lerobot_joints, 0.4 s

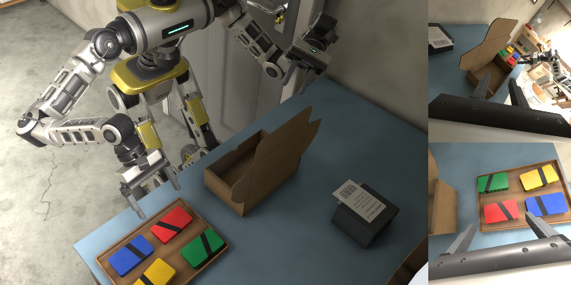R joints 25 63 -15 117 -121 79 24, 483 -334 82, 57 9 -81, 14 -99 -1, 107. L joints 45 19 -1 106 78 -97 -3, 491 119 233, 33 -84 -44, -81 -49 33, 40. Torso joints 295. Base. Camera 979 -585 889, -51 44 -74, 63 77 2
{"right_j1.pos": 25.3, "right_j2.pos": 62.8, "right_j3.pos": -14.7, "right_j4.pos": 117.0, "right_j5.pos": -121.0, "right_j6.pos": 79.2, "right_j7.pos": 23.9, "right_grip.pos": 97, "left_j1.pos": 45.2, "left_j2.pos": 19.0, "left_j3.pos": -1.2, "left_j4.pos": 106.3, "left_j5.pos": 77.7, "left_j6.pos": -97.1, "left_j7.pos": -3.2, "left_grip.pos": 36, "t1.pos": 295.1, "forward.pos": 0.0, "left.pos": 0.0, "turn_left.pos": 0.0}

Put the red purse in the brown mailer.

{"right_j1.pos": 27.2, "right_j2.pos": 61.7, "right_j3.pos": -16.3, "right_j4.pos": 115.9, "right_j5.pos": -122.3, "right_j6.pos": 80.7, "right_j7.pos": 24.1, "right_grip.pos": 97, "left_j1.pos": 54.1, "left_j2.pos": 21.6, "left_j3.pos": -14.5, "left_j4.pos": 102.3, "left_j5.pos": 66.5, "left_j6.pos": -98.6, "left_j7.pos": -13.7, "left_grip.pos": 36, "t1.pos": 295.1, "forward.pos": -0.2, "left.pos": 0.0, "turn_left.pos": 0.0}
